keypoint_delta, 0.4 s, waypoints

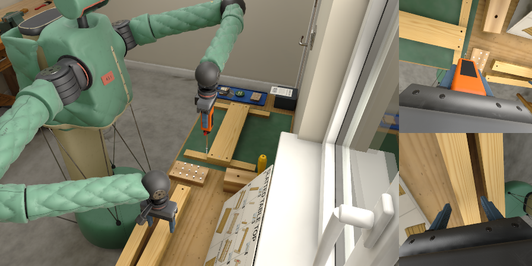R -130 929 626, 0 100 0, -95 0 32, 69. L 30 759 987, 1 100 0, -32 0 -95, 42. Base. Camera 1009, 0 64 77, 100 0 0

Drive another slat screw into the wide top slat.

R500500500 L577502508504499508497499490 B500500500
